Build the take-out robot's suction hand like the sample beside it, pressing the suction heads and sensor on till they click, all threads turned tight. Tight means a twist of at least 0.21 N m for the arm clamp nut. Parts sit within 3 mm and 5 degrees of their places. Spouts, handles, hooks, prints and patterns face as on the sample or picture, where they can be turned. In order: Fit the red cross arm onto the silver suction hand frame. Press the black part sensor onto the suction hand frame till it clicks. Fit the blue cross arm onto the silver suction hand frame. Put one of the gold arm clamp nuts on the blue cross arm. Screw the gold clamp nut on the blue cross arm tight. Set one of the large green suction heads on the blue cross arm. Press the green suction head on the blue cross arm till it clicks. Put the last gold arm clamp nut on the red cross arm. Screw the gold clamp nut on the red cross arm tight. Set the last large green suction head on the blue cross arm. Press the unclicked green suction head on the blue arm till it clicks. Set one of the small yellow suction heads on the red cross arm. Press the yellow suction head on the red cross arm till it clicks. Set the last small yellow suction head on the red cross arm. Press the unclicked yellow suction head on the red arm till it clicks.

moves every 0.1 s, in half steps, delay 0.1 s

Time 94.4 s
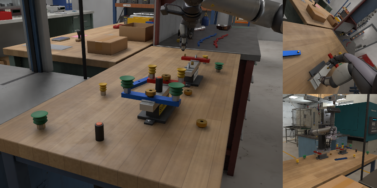C521 R535538474497600502513499599035t513515604i520563606m505563606r492534555e607507455

R427496370498476500500
R429494370498476500500
R429494370498476498500
R427494370498476498500
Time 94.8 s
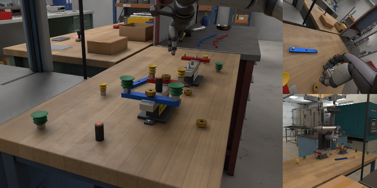C521 R522537451497600501498499600035t513515604i520563606m505563606r492534555e595493454

R427496370500476498500
R427496369500476498500
R427494369500478500500e392446452
R427494369498478500500
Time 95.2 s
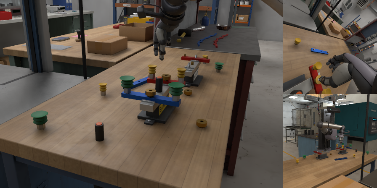C521 R512537433498600501487499599035t513515604i520563606m505563606r492534555e578481448

R427496370498476500500
R427496370498476498500
R429496370500476498500
R429502368500476498500
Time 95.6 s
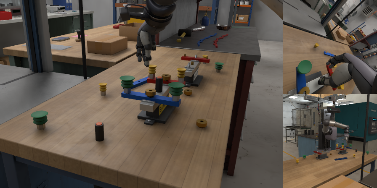C521 R501536413499600500474499597035t513515604i520563606m505563606r492534555e561476437

R429512370500476500500
R432530376498476500500
R438550387498478500500
R452566411498482500500
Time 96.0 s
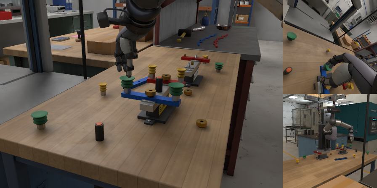C521 R489539393500600500462500593035t513515604i520563606m505563606r492534555e547475423

R467574437
R482570465e461538474
R491558481e473534486
R499538492
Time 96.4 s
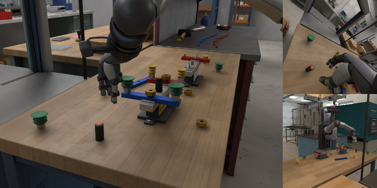C521 R484551383500600500457500590035t513515604i520563606m505563606r492534555e539481417

hold
hold
hold
hold
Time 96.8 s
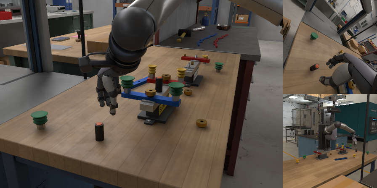C521 R484554383500600499456500590035t513515604i520563606m505563606r492534555e539482417

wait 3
R502500500
hold
hold
R490506502
R479516506502500500500
R469532507
